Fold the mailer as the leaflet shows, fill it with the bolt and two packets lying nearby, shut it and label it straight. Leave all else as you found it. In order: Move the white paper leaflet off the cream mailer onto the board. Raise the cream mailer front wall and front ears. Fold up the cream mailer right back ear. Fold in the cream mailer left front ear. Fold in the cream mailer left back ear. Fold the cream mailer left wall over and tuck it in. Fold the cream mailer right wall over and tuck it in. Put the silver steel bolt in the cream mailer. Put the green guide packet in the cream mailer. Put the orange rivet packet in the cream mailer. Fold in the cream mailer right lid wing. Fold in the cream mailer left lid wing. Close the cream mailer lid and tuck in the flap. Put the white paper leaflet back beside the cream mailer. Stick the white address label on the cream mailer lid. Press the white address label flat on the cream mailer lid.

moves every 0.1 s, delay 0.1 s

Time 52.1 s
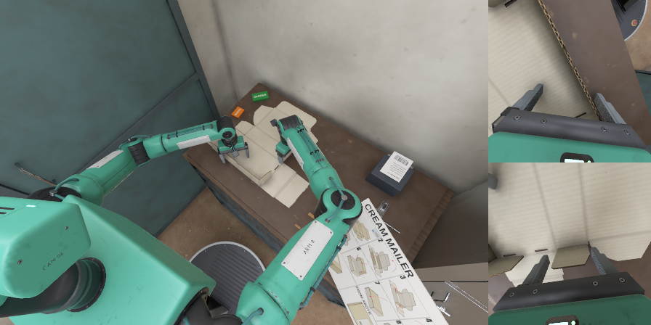C563 R512738377499600499568501573085e536659290 L454746381502599488401500484105e363688363

R494491494
R492490493
R490488491499500501500
R489488489499500503500
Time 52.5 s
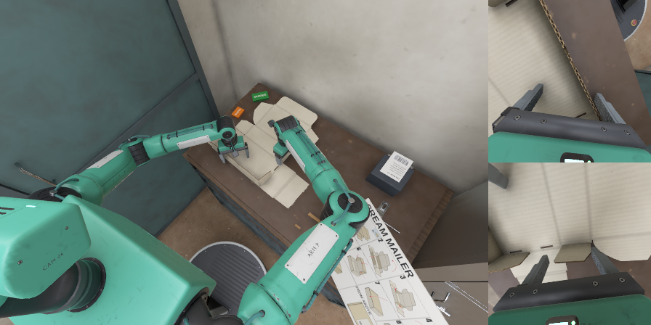C563 R510734374500600501568499573086e539657288 L453746381502599487401500484104e363688363

R489488487499500504500e508494495
R487488486499500504500
R485490485500500504500
R485492484500500504500
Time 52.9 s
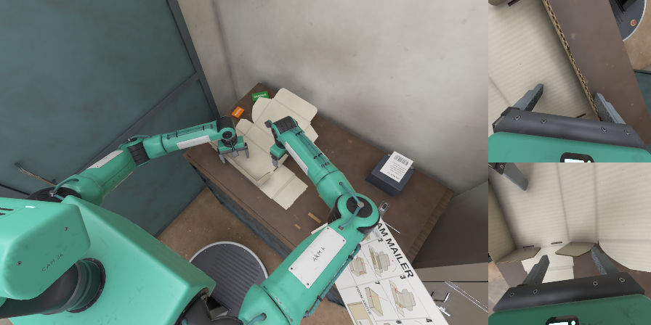C563 R506728369496600501569502573086e543655285 L453746381502599487401500485104e363688363

R487495486499500504500
R492500491
hold
hold
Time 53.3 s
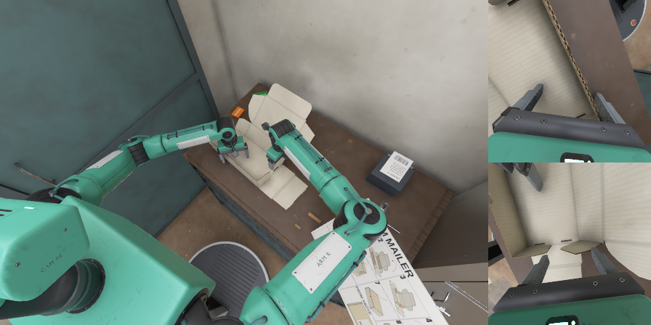C563 R502726365494600502569503573085e546655281 L453746381502599487401500484104e363688363

R489503489498501503500
R481503480499503504500
R481506479
R486508484499501503500
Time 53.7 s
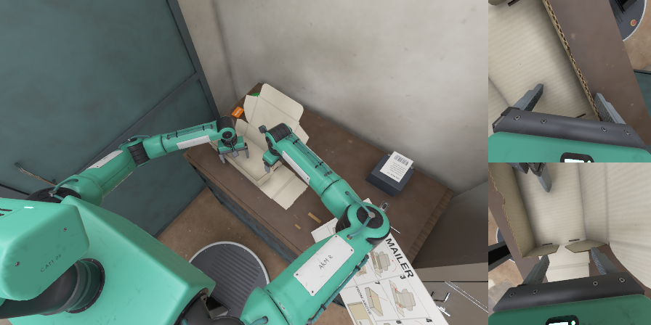C563 R497725361491600504570504571085e547655279 L453746381502599487401500484104e363688363

R489509488501500501500
R492511491503500499500
R495516493
R498520495499500500500e497506500
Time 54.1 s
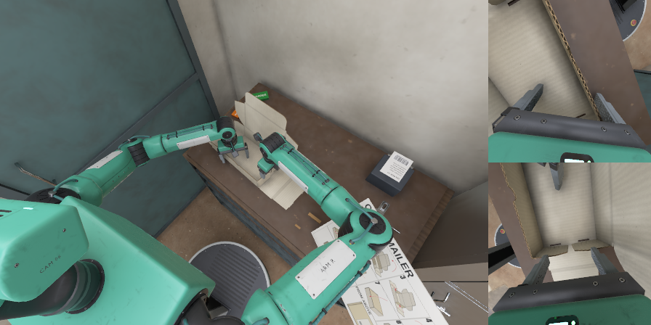C563 R493727357492599508570500571084e549658276 L453746381502599487401500484104e363688363

R501518497
hold
hold
L489499500497498507497
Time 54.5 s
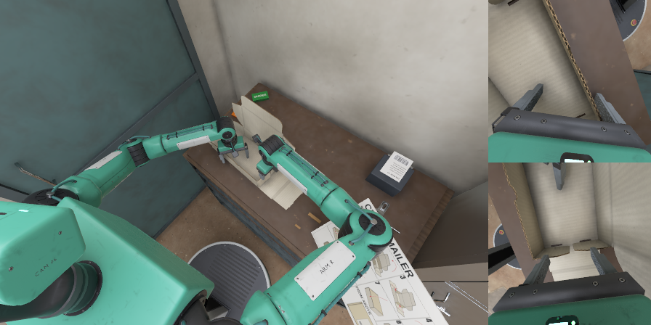C563 R492728356492599509570499571082e549657276 L453746381502599488401500484104e363688363

L480485505498493506476
L473480516500483503500
L468485525501474501477
L466491528502470500500
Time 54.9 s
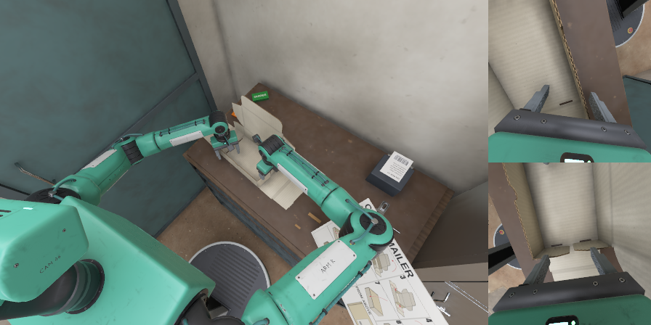C563 R492728356492599509570499571082e549657276 L446741384500599487404497471080e357686364

L470493530502470499490
L486495530502477499500
L505497529501485499500
L525498519501493500500
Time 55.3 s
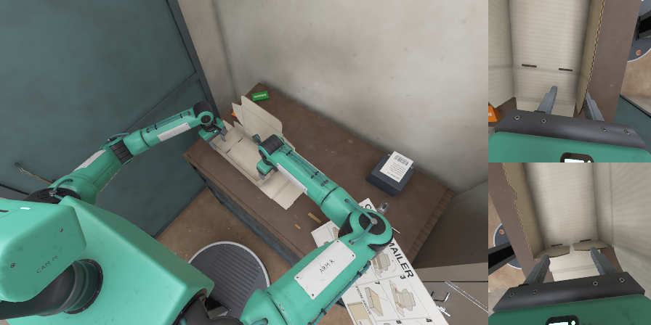C563 R492728356492599509570499571082e549657276 L435737399507599492426500432050e347685364

L537499507
L540500490
L535500476500500500500
L521500465
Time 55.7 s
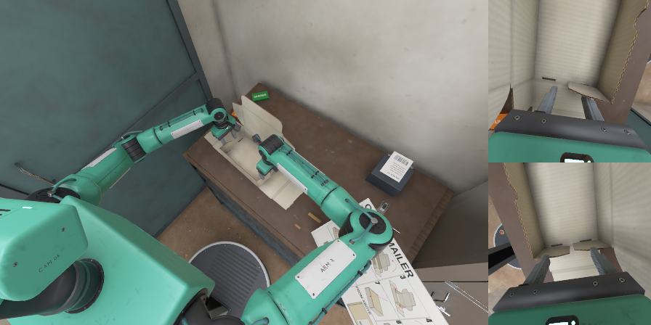C563 R492728356492599509570499571082e549657276 L449737399507599492429500430050e359685365

L508500462
L501500475
hold
hold
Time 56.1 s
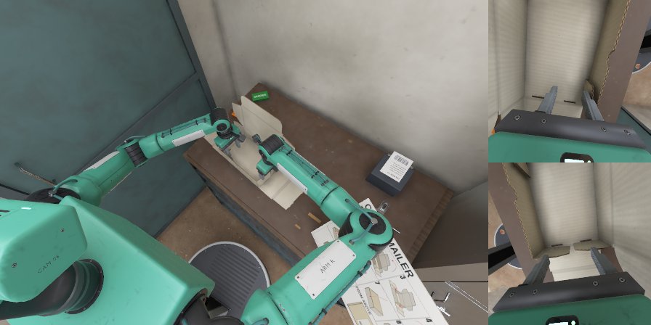C563 R492728356492599508570500571083e549657276 L453736386508599493429500430049e360689363

hold
L505498519500500498497
L507493539500500495478
L500490547500500487500
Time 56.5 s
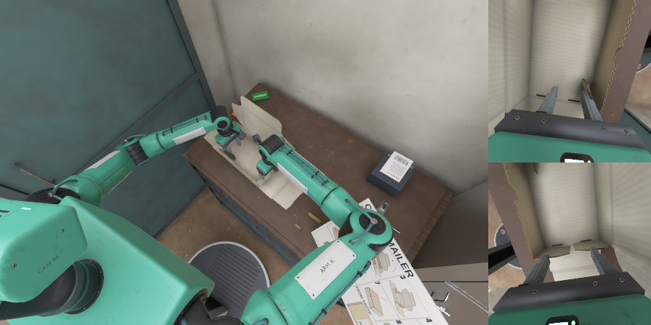C563 R492728356491599509570500571082e549657276 L454735392509599492429501430037e362688363

L490491544501501479482
L478494539501503476500
L472498535501504476492
L476500537502504476500
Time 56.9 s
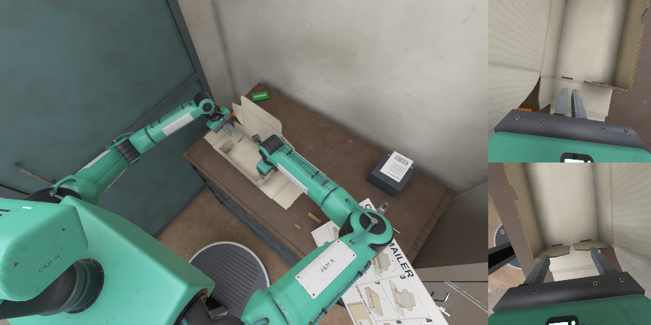C563 R492728356492599509570500571082e549657276 L448732410538592491430523432000e353686364

L485501540502505476500
L499503542502505479500
L513506539503504484500
L526508523502502491500
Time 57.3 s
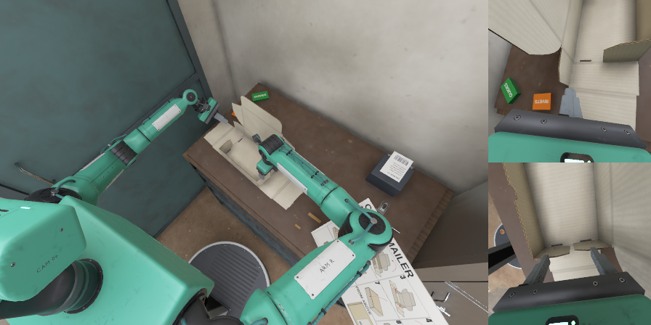C563 R492728356492599509570500571082e549657276 L444733428566574488437546438000e348688361

L532508503
L526505483
L513501470
L497500465
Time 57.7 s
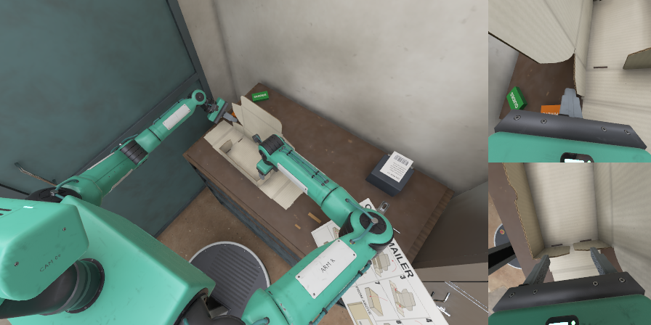C563 R492728356492599509570500571082e549657276 L455736427570571488439550439000e359690362

L488500464
L495501462
L507501462
L520501467
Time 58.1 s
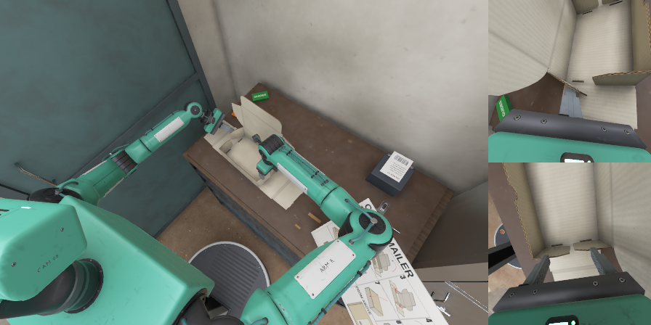C563 R492728356492599509570500571082e549657276 L451735413570571489439550439000e346695355

L530500475
L538500486
L538500497
L524500501500501500500
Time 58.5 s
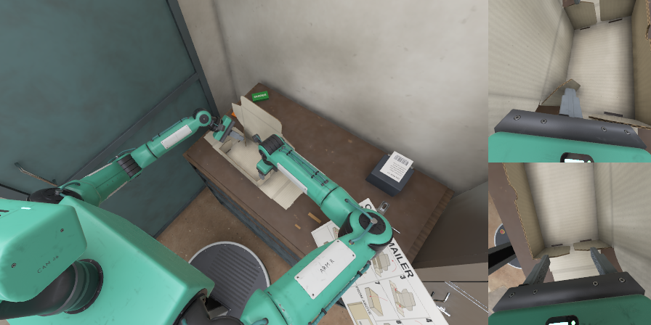C563 R492728356492599509570500571082e549657276 L465736401570571489439550439000e350698352

hold
hold
hold
hold
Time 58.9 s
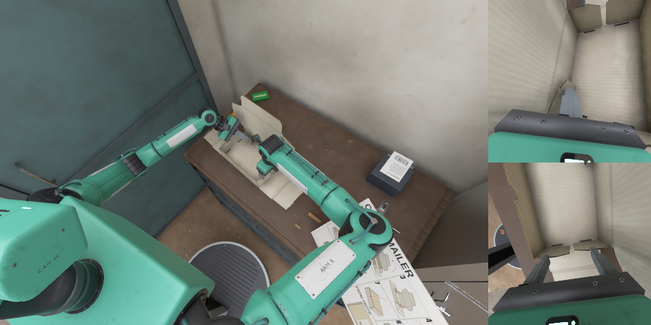C563 R492728356492599509570499571082e549657276 L468736401569571488438550439000e355698353

hold
L502500501
L503501502
L502501502
hold
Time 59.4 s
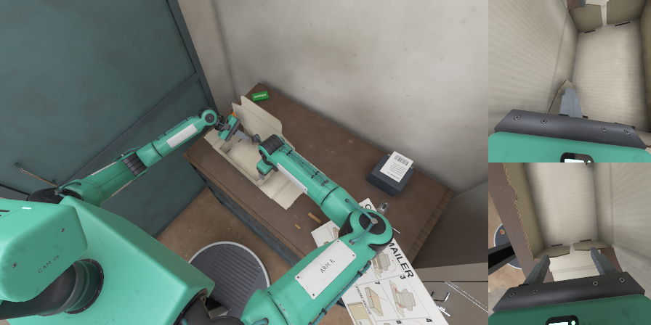C563 R492728356492599509570499571082e549657276 L469736402570571488438550439000e356698353

hold
hold
L479498496
L457496494
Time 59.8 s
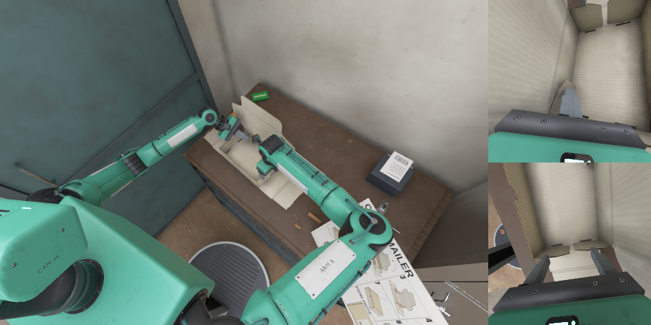C563 R492728356492599509570500571082e549657276 L468736402570571488438550439000e356698354

L450494506
L455494520499499500510
L461495527497494502507
L466497527495488505506
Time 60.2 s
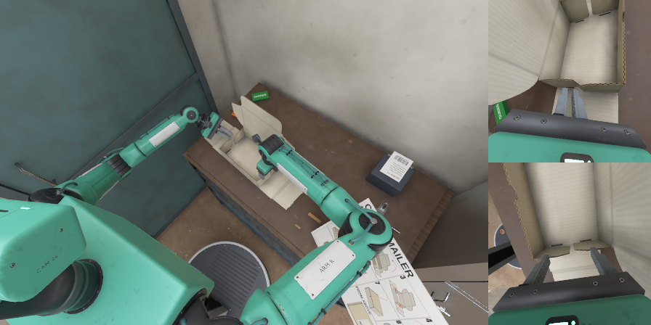C563 R492728356492599509570500571082e549657276 L449733405570571489439550438009e340696352

L477500521491479509500
L488502514488472513511
L493503510487468514500
L492502509488467514511
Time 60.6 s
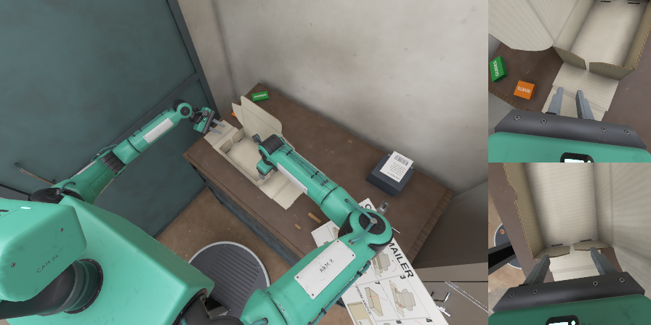C563 R492728356492599509570500571082e549657276 L438733416559580501460531414026e335692354

L491503508487467514500
L492503509487467514511
L492503508487467514500
L492503507486468514511
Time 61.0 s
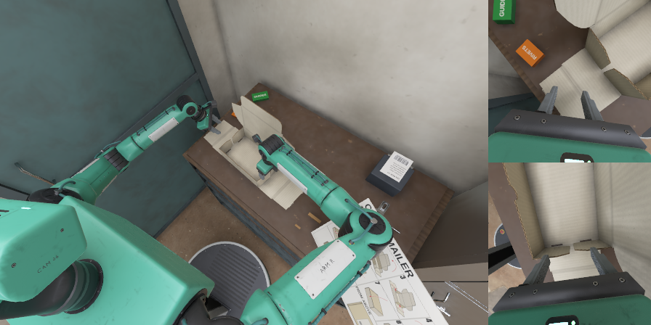C563 R492728356492599509570500571082e549657276 L434734420538592510504509400048e339691356

L491502507486467514500
L491501506487467514511
L491502505487468514500
L492501505488470513500
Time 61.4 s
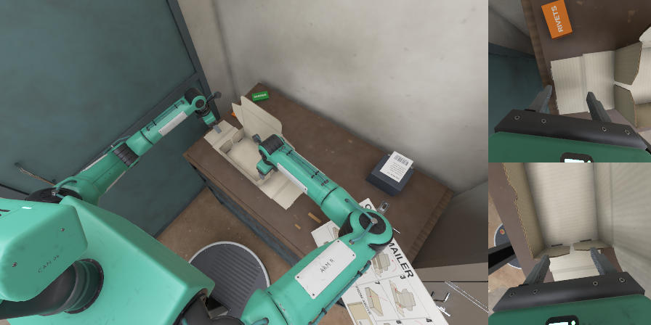C563 R492728356492599509570500571082e549657276 L429735422513599503552496415070e350690360

L496500503493481508500
hold
hold
hold
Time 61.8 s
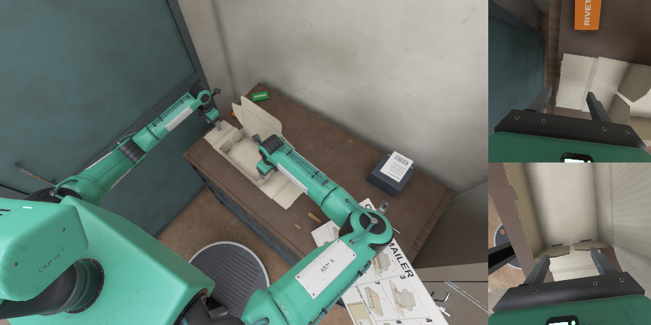C563 R492728356492599509570500571082e549657276 L427735423504600496571495429070e357688363

L503516497500499500500
L505530495
L504526496
L502514499
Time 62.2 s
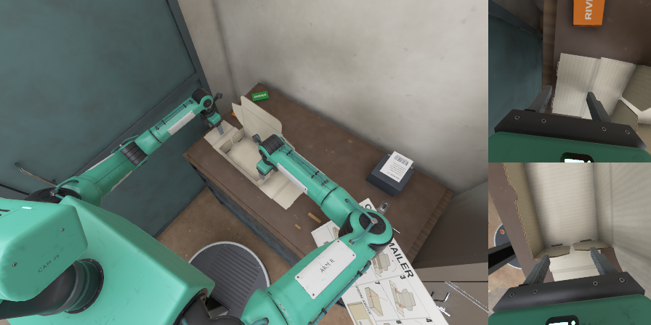C563 R492728356492599509570500571082e549657276 L428743422504600496571495430070e358690361

L501508500
L501507499
L501505500
hold
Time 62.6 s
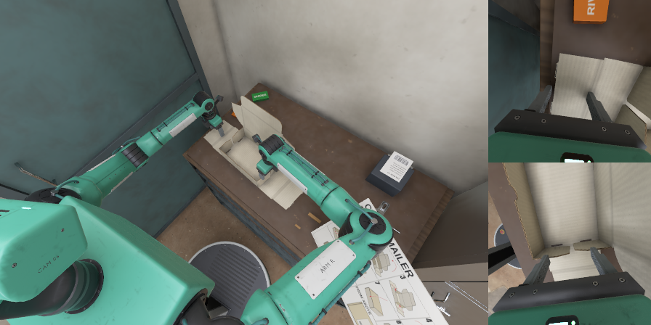C563 R492728356492599509570500571082e549657276 L428746422504600497571495430070e359691360

hold
L501503499
L502501499
L505501496
L508501494
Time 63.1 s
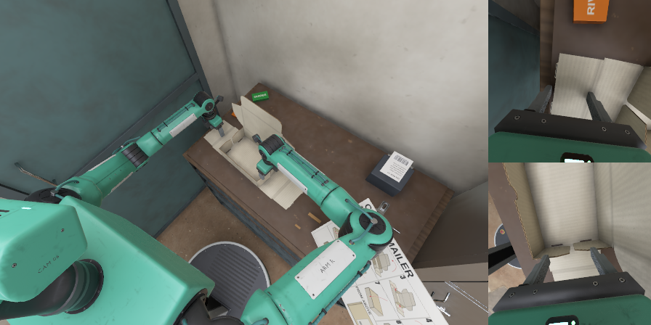C563 R492728356492599509570500571082e549657276 L429746422503600497571496430071e359691360

L506501495
L504501496
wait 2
L504501496
L505500496
L505496496
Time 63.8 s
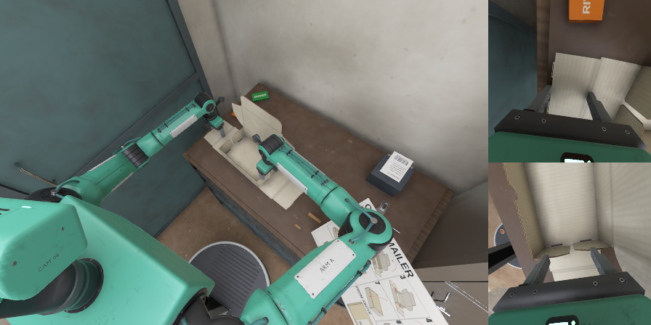C563 R492728356492599508570500571082e549657276 L430746421503600498571496430072e359692360

L506490495
L508482493
L512476490
L517474486
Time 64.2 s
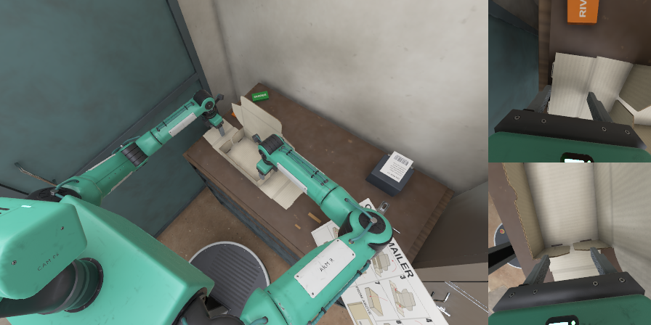C563 R492728356492599508570500571082e549657276 L430740420503600498571497430073e359691360

L521477482
L525483479
L523488481498500497482
L506489500499500492500
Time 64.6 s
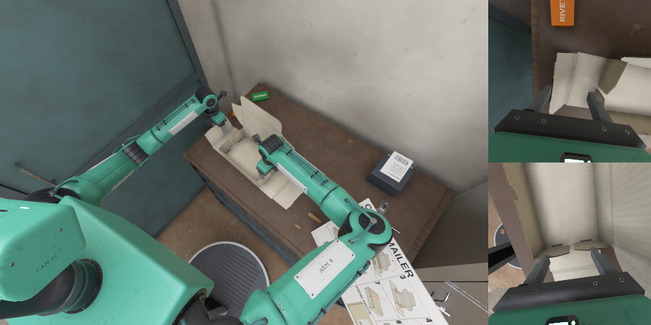C563 R492728356492599508570500571082e549657276 L437730413502600498572497430072e361690361

L486487523500500487468
L475492538502499485500
L474502543504499486483
L477514541505498486500
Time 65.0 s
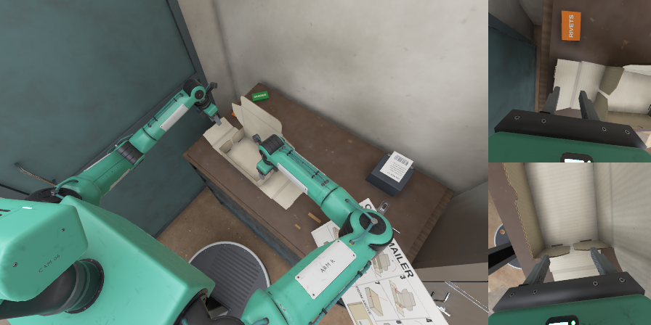C563 R492728356492599509570500571082e549657276 L431726424520598500571485431029e355690361

L482523534506497485487
L490536518507496485500
L498543504507496484509
L509529492505496485500
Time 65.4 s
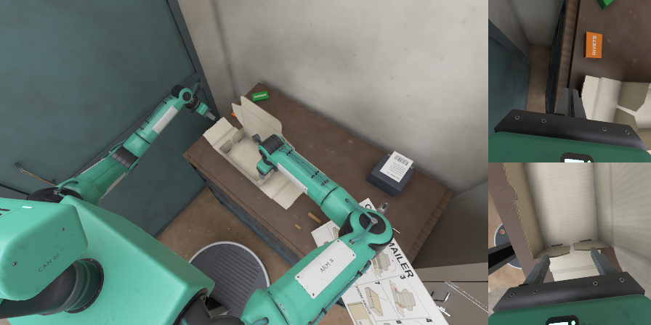C563 R492728356492599509570500571082e549657276 L424739436542591509569475432007e348693357

L516509485504496487524
L518495483505497490500
L519492482504498492520
L519489481503498495500e494508489
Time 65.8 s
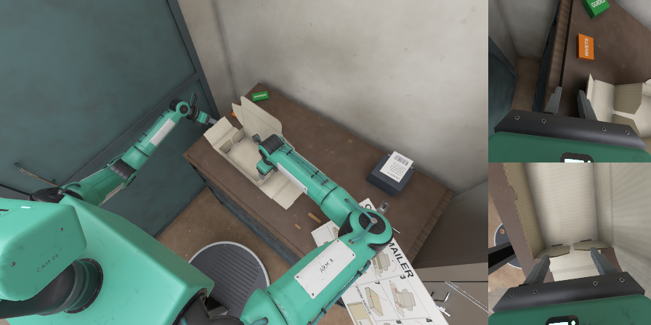C563 R492728356492599508570500571082e549657276 L429740432557580518568466434042e343701348

L518486481503499498514
L519481480
L524477478501501500503
L527477475
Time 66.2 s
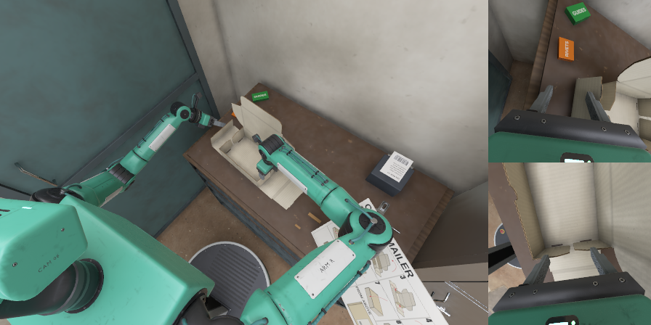C563 R492728356492599508570500571082e549657276 L437732424560577522567466435069e341703344

L529482473
L530491473
L529499474500501500495
L527507477500501501500
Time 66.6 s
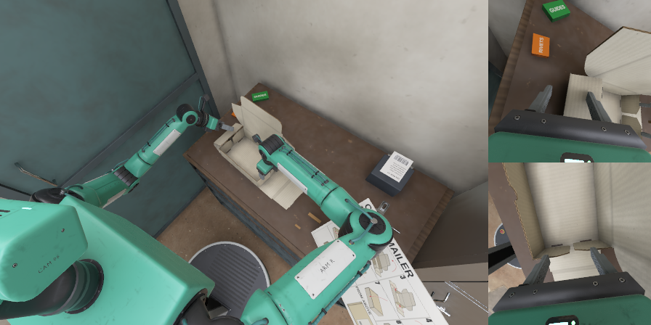C563 R492728356492599509570500571082e549657276 L448726412560577522567466434069e345705343

L521511482501500502500
L513508490
L505503497
L501501500
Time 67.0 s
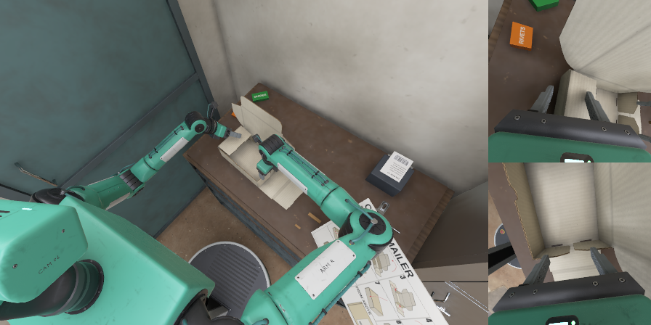C563 R492728356492599509570500571082e549658276 L455728405559577522568468434064e350708340

hold
hold
hold
L505507494499495502492
L509513489500491505477
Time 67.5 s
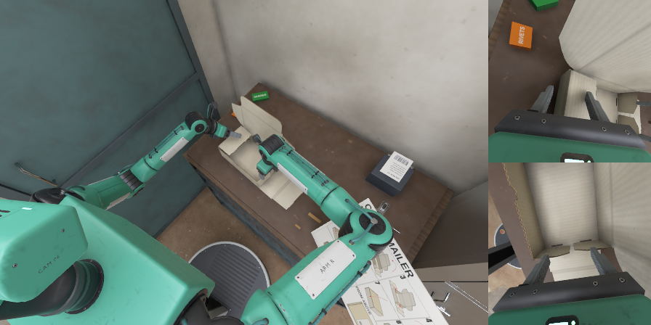C563 R492728356492599509570500571082e549658276 L455728405559577522567467434064e350708340

L508516493507496509500
L503516500513504513485
L499516504514507515500
L499518503512505514490
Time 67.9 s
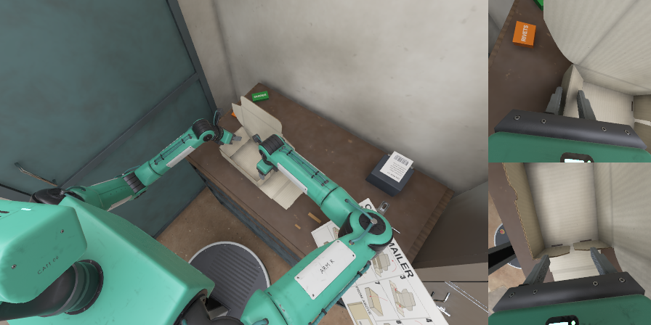C563 R492728356492599509570500571082e549658276 L457734403547581535573487433030e353710338

L496515507510503511500
L494516507507501509495
L494515507504500506500
L496512505
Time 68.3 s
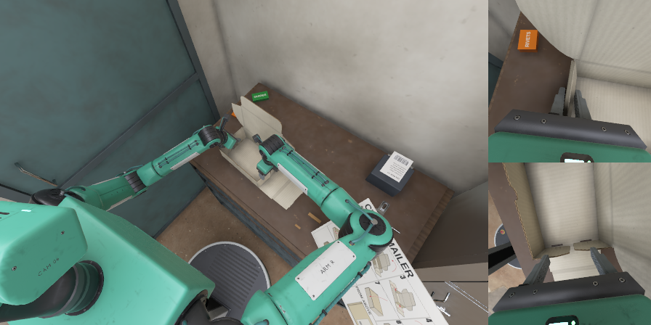C563 R492728356491599509570500571082e549658276 L456739405536582545571507430019e354709339

L497508504
hold
hold
hold
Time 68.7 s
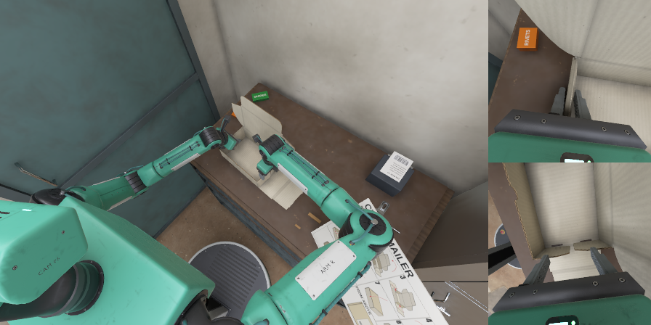C563 R492728356491599509570500571082e549658276 L456741405536581546571508430019e354709339

R508501493497508499500
R512491490497512499500
R507491495499508500500
L498502500501500500500
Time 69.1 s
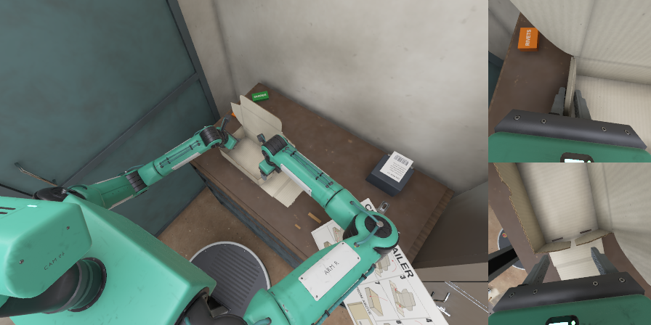C563 R495726354493599507577501564084e551657273 L455741406535582545571508430019e354710339

hold
hold
L499499499500500500500
hold
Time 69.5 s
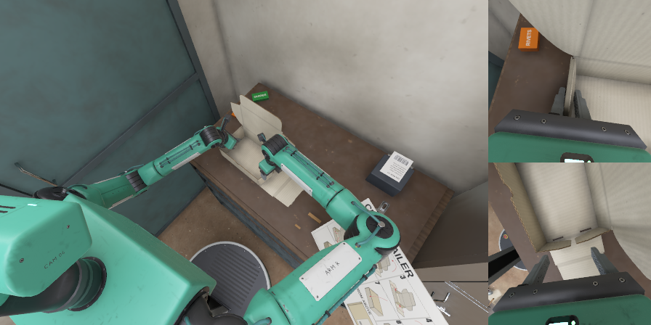C563 R495726353493599507578501563084e551656273 L455741406535582546571509430019e354709339

hold
hold
hold
R499496498500501500500 L499500499501500499500
R501492496500505500497 L498501498502500499497
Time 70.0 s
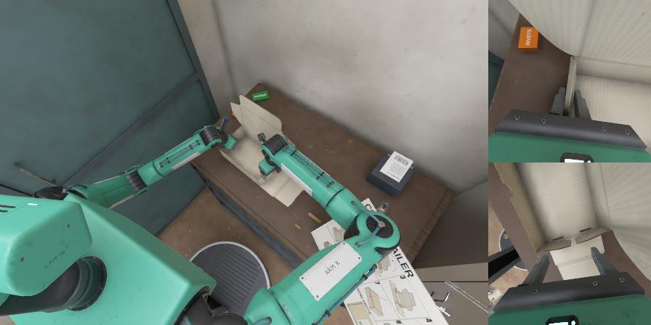C563 R495726353493599507578501563084e551656273 L455741406535582545571508430019e354709339

R513490487499517500500 L499504497
R524492478498530501500 L501507496501501500493
R527497476498537501497 L502511496
R524503479497538501495 L503515495501500500500
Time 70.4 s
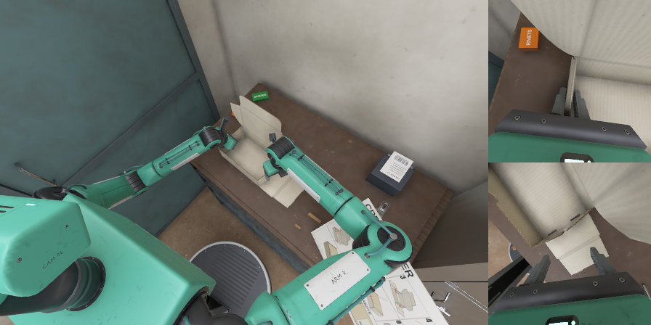C563 R501722347494600508594503534078e555656267 L455741406536582546571508430016e353709339

R519510484497537501500e507507482 L502520496
R515516487497537501497e505508485 L501524496
R514517488497537501500e503510486 L501524497501500500509
R514517488497537501497e503511484
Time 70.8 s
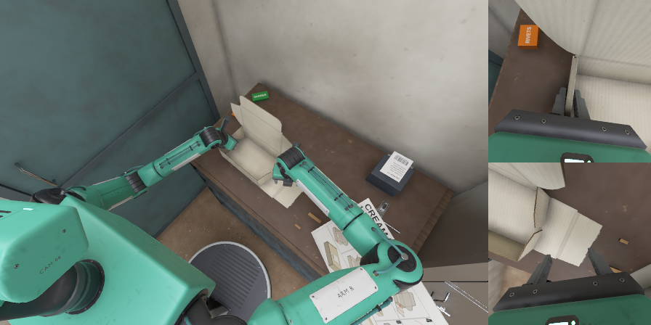C563 R509727339496600506597505477073e559658258 L455742405534583545571508431016e354710339

R514517487498537501500e502511484
R513516488498535501500e502510485
R508509493499521501500
R502503499499507500500
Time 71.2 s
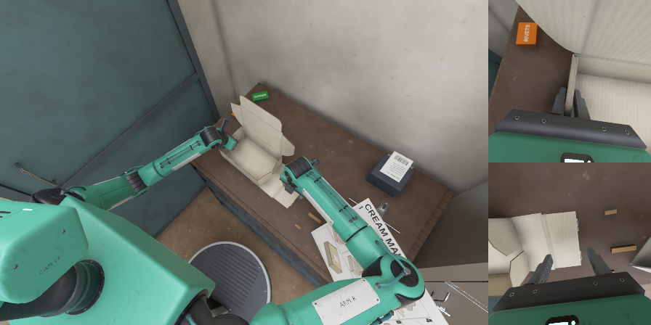C563 R515734334496600504572506431070e560663250 L455743405534583544571508430016e354710339

hold
hold
hold
R500500500
L502520498504500498510
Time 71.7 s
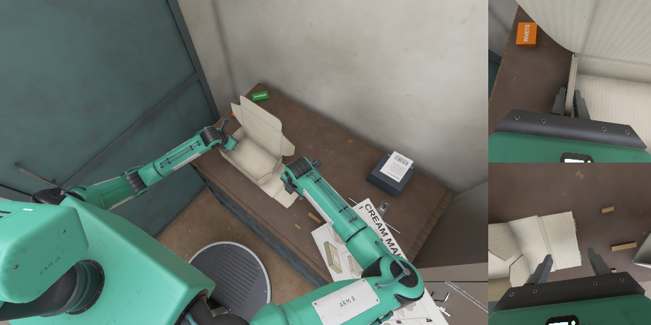C563 R515734334497600504570505429070e560664250 L455743405534583544571508430016e354710339

L502522499
L502524499
L502525499
L502526499
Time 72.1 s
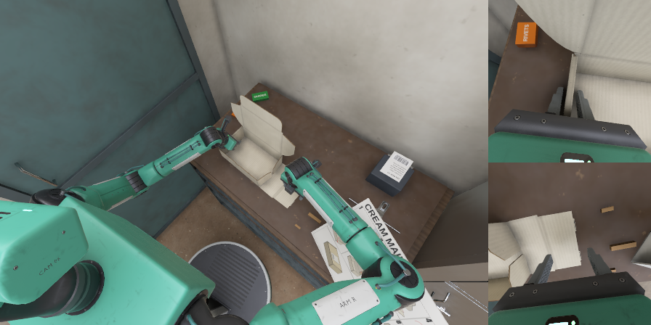C563 R515734333497600504570505429070e560664250 L455743405534583544570508430026e354709339

hold
hold
L502525500505499497492
hold
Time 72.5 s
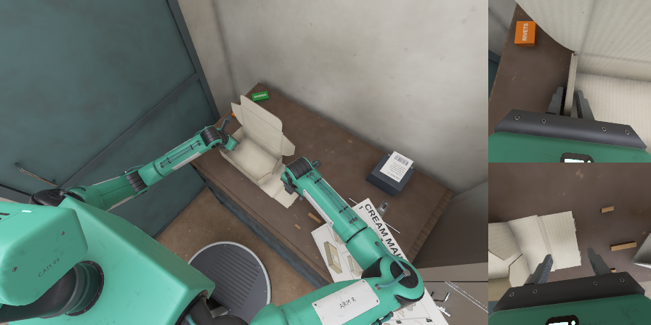C563 R515734333497600504571505429070e560664250 L455743405533584543570508429026e355709340

hold
hold
hold
L501518501
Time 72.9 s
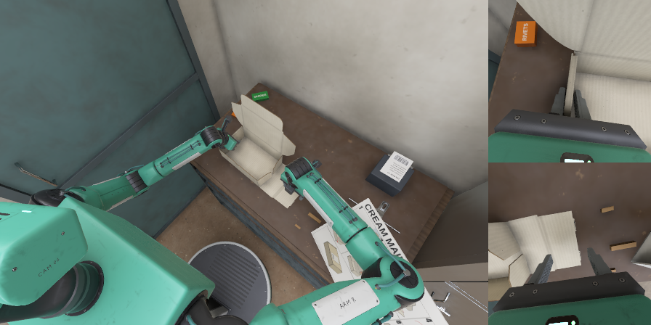C563 R515734333497600504571505429070e560664250 L455743405533584543570509429018e355709340

L501511501
L500504502505499496497
L500498502
L499499501
